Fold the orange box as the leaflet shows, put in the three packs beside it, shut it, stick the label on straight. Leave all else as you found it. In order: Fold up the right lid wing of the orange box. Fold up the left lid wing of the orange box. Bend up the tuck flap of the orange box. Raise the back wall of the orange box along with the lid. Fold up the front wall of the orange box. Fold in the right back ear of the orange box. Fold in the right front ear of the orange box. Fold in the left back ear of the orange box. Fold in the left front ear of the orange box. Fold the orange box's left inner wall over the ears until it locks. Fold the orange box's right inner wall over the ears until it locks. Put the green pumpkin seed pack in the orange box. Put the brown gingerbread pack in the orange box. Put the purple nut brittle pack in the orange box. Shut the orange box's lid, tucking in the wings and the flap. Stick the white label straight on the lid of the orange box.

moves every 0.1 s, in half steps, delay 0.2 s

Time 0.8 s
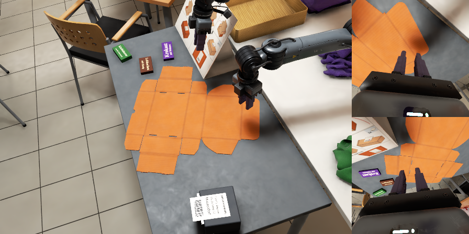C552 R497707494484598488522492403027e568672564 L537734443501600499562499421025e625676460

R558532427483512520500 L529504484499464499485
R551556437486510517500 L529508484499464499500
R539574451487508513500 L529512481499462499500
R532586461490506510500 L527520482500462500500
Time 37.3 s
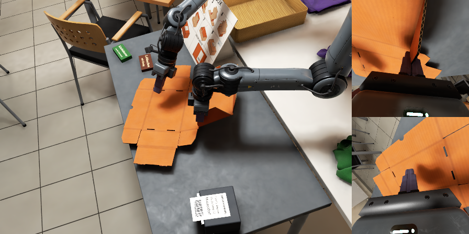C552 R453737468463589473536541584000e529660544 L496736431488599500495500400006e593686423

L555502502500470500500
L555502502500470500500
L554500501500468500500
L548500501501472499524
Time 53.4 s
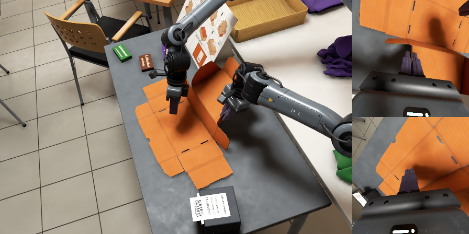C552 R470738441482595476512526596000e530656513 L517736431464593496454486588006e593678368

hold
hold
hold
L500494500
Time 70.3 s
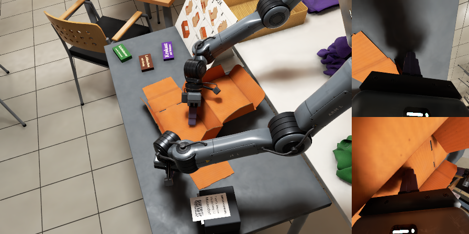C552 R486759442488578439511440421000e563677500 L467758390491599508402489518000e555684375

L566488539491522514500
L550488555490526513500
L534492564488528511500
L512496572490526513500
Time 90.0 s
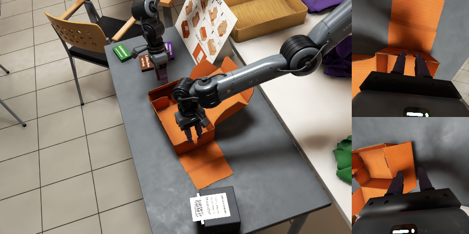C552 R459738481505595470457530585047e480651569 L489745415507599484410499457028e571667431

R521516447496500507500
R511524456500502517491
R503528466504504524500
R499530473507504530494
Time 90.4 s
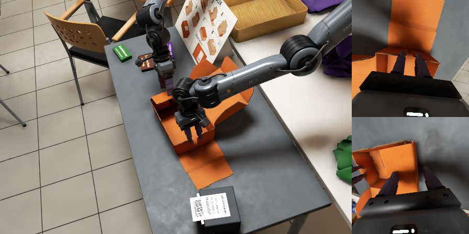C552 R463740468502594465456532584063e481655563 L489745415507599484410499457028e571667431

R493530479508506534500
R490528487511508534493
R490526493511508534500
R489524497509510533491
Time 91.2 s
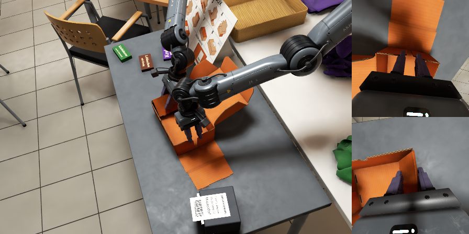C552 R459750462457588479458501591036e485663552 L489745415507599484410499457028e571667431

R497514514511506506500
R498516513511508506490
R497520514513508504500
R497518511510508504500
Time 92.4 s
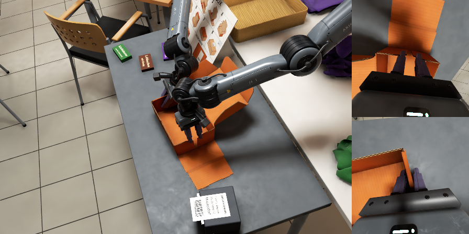C552 R457754466448585494466486593021e487667546 L489745415507599484410499457027e571667431

R504524504
R506528506
R508528506
R510532507
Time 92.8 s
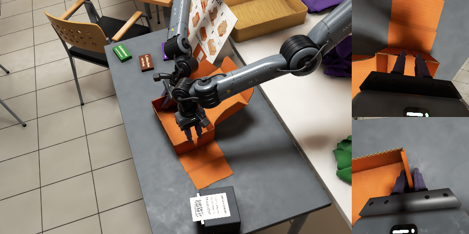C552 R457755466448585493466487593021e487667546 L489745415507599484410499457027e571667431

R511536509
R513538510
R514542512
R514540512
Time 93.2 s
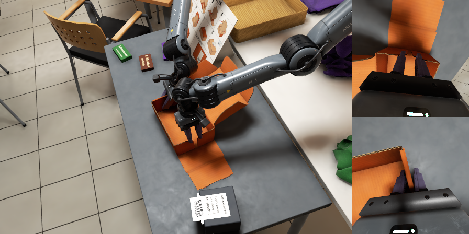C552 R457756466450587494466486593022e488668545 L489745415507599484410500457027e571667431

hold
hold
R511526509501498510510
R508516506501498510518
R506506503
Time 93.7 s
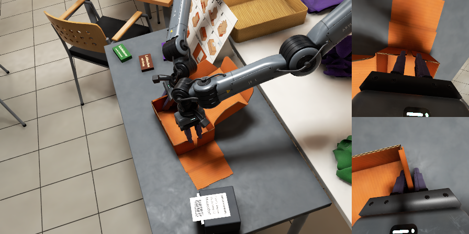C552 R457757466451587495467487593022e488668545 L489745415507599484410500457027e571667431

R503494500500498508525
R503482497494496506500
R503470497487492501505
R500452500486492500500
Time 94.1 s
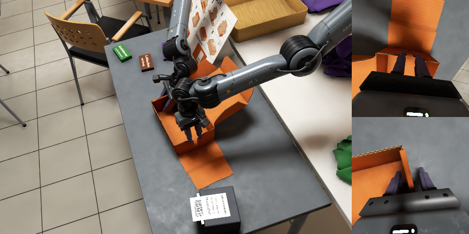C552 R457756466451587495466486593047e488668545 L489745415507599484410499457027e571668431

R501438501489492497500
R503430500489492494500
R501432501490494496500
R500460503494496497500
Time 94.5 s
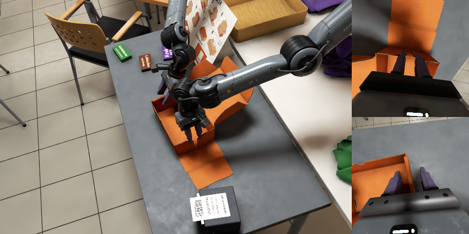C552 R457744465453587483460496592050e485664552 L489745415506599484410499457027e571668431

R501490501
hold
hold
hold
hold
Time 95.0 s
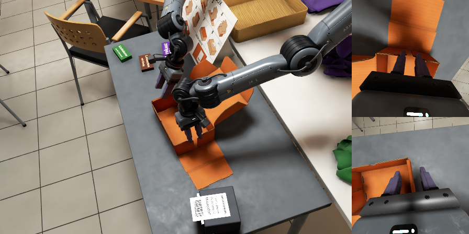C552 R457736466455587479458500591050e483660557 L489745415506599484410499457027e571668431

R503502503
R504504504
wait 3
L508500503
L506478503
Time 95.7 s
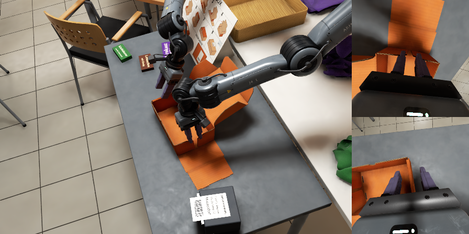C552 R457737466455587479458500591050e483660557 L489745415506599484410499457027e571668431

L503450503
L499432499
L497452497
hold
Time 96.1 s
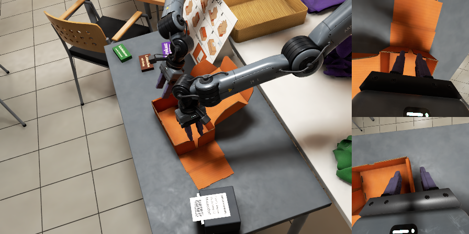C552 R458737466455587479458500591050e483661557 L490739416507599485410500457030e572669431

hold
hold
R504500493504484499503 L506504486500516500493
R510502487509470497504 L512506472499532501488
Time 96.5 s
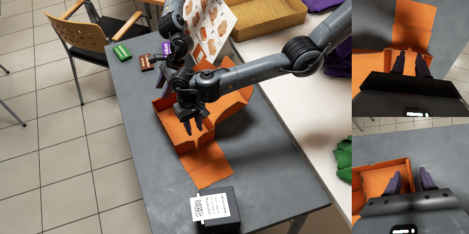C552 R458737466455587479458500591050e483660557 L490733415507599485410500457030e573669432

R512502489509466497500 L516508465499538501500
R513502490510464496505 L516508468500538500484
R510500490510464496500 L513506468499538499500
R510500487510464496500 L512506466499536499500
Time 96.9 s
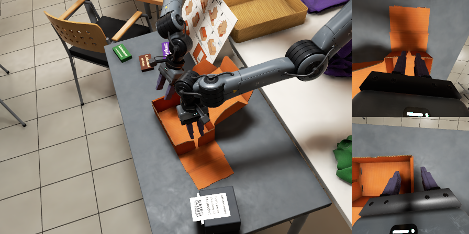C552 R460737464460588476442497582054e482659557 L492734410504599483403499475018e576671429

R513502487510464496500 L515506466500536500500
R512502489510464496500 L515508466500536500500
R513502490510464496500 L516508468500538500500
R510502490509464494503 L513506468500538500486
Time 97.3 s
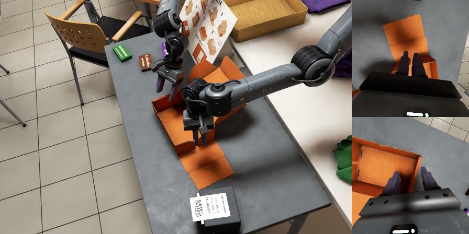C552 R462737462470592473422493562056e480656555 L495735403499598482400500504014e579672423

R512502489509464494500 L513508468500536500500
R513500490509464497500 L515508469499536501500
R511500492509466497500 L516508468499536501500
R511502492510466496500 L515510469500536500500
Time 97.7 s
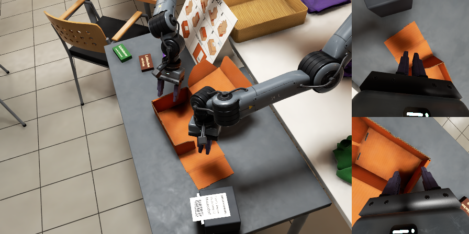C552 R465737459481594473407492537056e478654551 L498737396494598483405500532014e583672417

R510502490510464496500 L513510468500536500500
R510500490510464496500 L513512468500538500500
R511502492510464496500 L515516469500538500500
R511502492510464496500 L515520469500536500500
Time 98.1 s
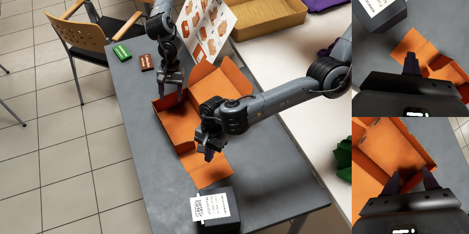C552 R467738457491597476401493510059e477652546 L502739389489598485418500557000e587671410

R510500493510466496500 L515524469500536500500
R510500493510466496500 L515530469499538501500
R510502493510464496500 L515540469499538501500
R510502493509466497500 L516542471500534500500
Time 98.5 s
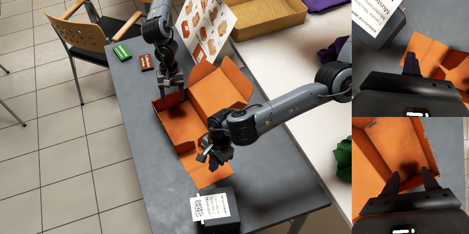C552 R470738456500598482402496482059e477650539 L505743382485598488438500578000e591668404

R507500496506480500500 L509526480500520500500
R501500499503494500500
hold
hold
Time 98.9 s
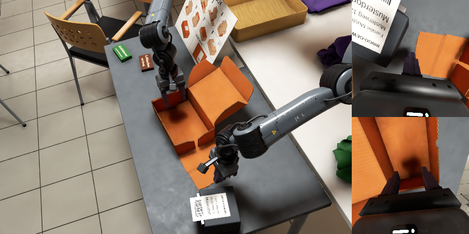C552 R472738454505599488408500460059e477648532 L508751376483598492458500591000e592666401

hold
hold
R499498499
hold
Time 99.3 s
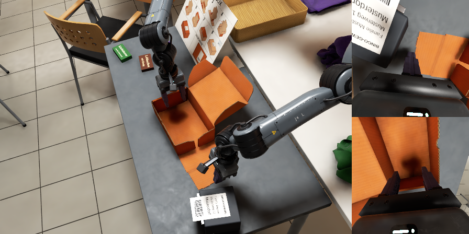C552 R472738454505599489408500460059e477648531 L508751376483598492458500591000e592667401

R499498499
hold
hold
R501540499 L503532500
R503578497 L506560500
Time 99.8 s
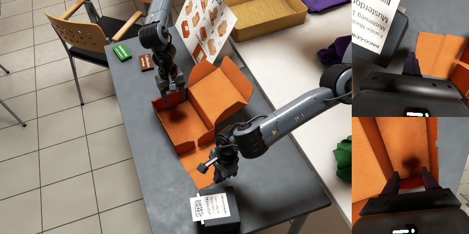C552 R471738454505599489408500460059e477648531 L508751376483598492458500591000e592667401

R508592500 L508552503
R507586499 L503528503
R503562500 L497510500
R500536503499498501500
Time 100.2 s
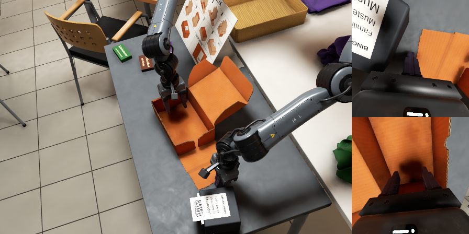C552 R472751454505599489408500460059e480653528 L509760376483598492458500591000e590667403

R499522504
R500518503 L497504500
R501518504 L494504508
L491500517501500501500
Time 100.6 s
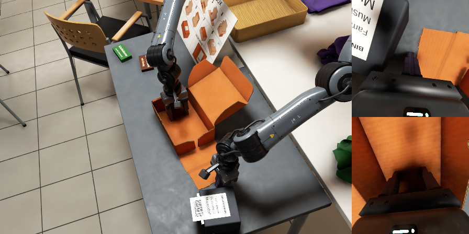C552 R473760454505599489409500459059e483657526 L509761377483598492458500591000e590667404

L491482520507500504500
L494462514513502507500
L491452520518504510500
L488454528521504510500e510502493
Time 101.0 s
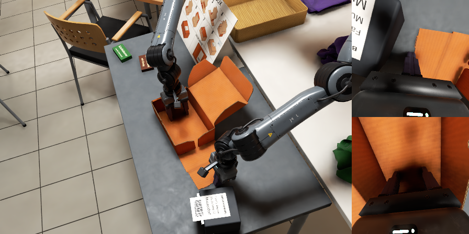C552 R472760454505599489409500459059e483657526 L507760378482598493458498591000e590668404

L482458536520506509500
L479466545518504510500
L476480553518504510500
L475494560515504507513
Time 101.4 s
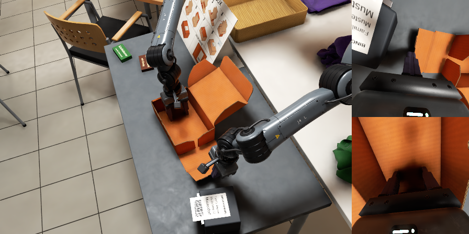C552 R472760454505599489409500459059e483657526 L506751381477597505460486591000e592667401

L474492562510502504500
L478476552504500501532
L484466535
L488466528501500501540
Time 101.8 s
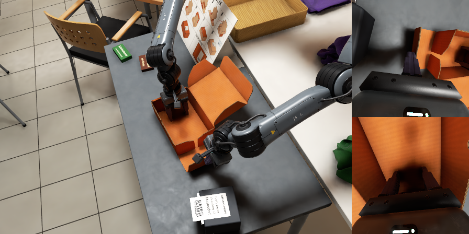C552 R472760454505599489409500459059e483657525 L500746394471594517464473589000e591668404

L488470528504502501531
L482480536506502503535
L475490552507502504500
L471500562508502503500
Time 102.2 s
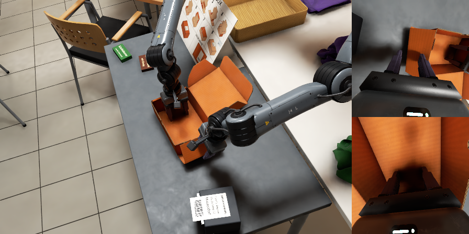C552 R472760454505599489409500459059e483657526 L497739400471594518464472589052e589668405

L471512556503500506495
L475520541496498507490e502522528
L478526529486498508500
L476528521477496508484
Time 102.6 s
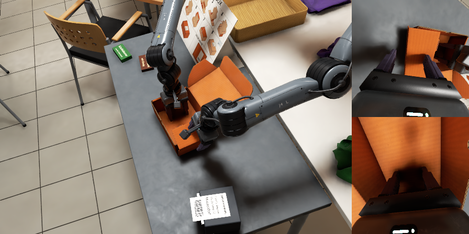C552 R472760454505599489409500459059e483657525 L490738412468592522466467588072e586669409

L477530514473492509500
L480530505470490509492
L484530498467490509500
L489528494469490508491
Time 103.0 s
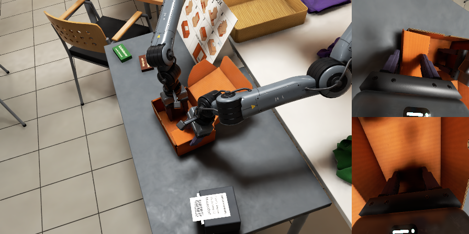C552 R472760454505599489409500459059e483657525 L485744417461592507465478591056e588674414

L495526489473490507500
L497522486477490505490
L502520484482492501490
L503516492486494497494
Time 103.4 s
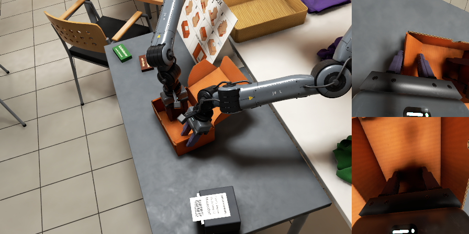C552 R472760454505599489409500459059e483657525 L482750416457589484459497591040e590676415

L506516489487492496500
L509518486489492494490
L510518485489492494500
L512516483489492494500
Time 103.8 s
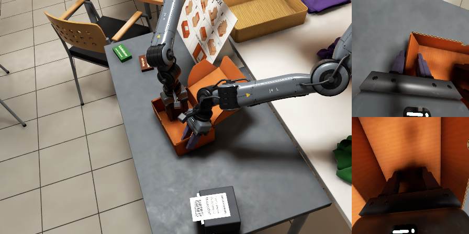C552 R472760454505599489409500459059e483657525 L482752414458586471454507588031e588676416

L510514487493494496490
L507510493494496497500
hold
hold
